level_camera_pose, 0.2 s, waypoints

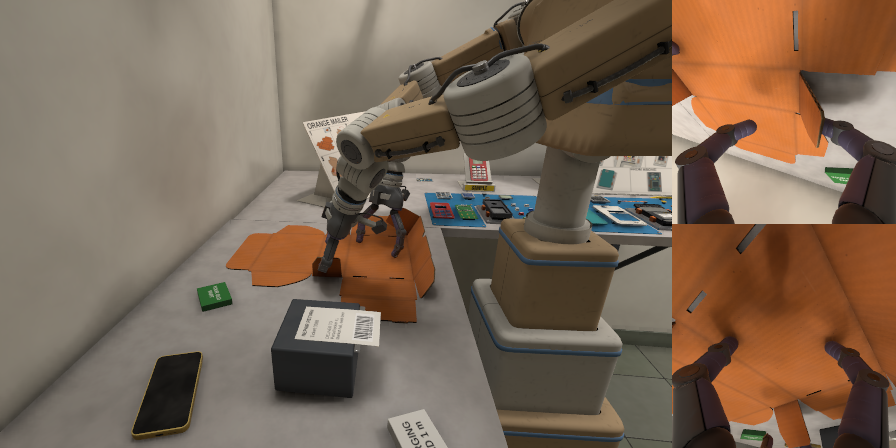R 97 394 829, -16 97 -16, 68 -1 -74, 97, tips 0 -59 146, 0 54 146. L -27 360 713, -30 88 37, -16 33 -93, 58, tips 0 38 137, 0 -37 137. Base. Camera 412, 0 38 93, 100 1 0
R524599457484597484568499426097t500500500i500500500 L493590428470588537484533407058t500500500i500500500 B500500500

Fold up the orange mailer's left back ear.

R525601458484598485567500426096t500503501i500502501 L494588434470588537484533407058t500499500
